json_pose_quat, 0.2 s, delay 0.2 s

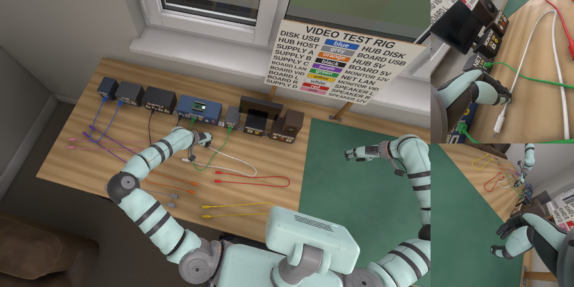R 606 -262 852, 6 0 -100, 0 100 0, 24, tips 13 22 104, 20 58 105, 6 57 105. L 548 341 775, 0 0 -100, -74 68 0, 0, tips 13 -34 106, 20 -40 104, 7 -42 107. Base. Camera 165 187 1792, 36 10 -93, 25 -97 -1
{"right": {"position": [0.606, -0.262, 0.852], "rotation": [0.029, 0.000, 1.000, 0.001], "gripper": 0.024, "thumb": [0.013, 0.022, 0.104], "index": [0.020, 0.058, 0.105], "middle": [0.006, 0.057, 0.105]}, "left": {"position": [0.548, 0.341, 0.775], "rotation": [0.002, -0.403, 0.915, 0.001], "gripper": 0.000, "thumb": [0.013, -0.034, 0.106], "index": [0.020, -0.040, 0.104], "middle": [0.007, -0.042, 0.107]}, "base": [0.000, 0.000, 0.000]}

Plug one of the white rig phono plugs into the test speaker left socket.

{"right": {"thumb": [0.013, 0.021, 0.104], "middle": [0.005, 0.058, 0.105]}, "left": {"gripper": 0.021, "thumb": [0.013, -0.021, 0.104], "index": [0.021, -0.056, 0.106], "middle": [0.005, -0.057, 0.105]}}
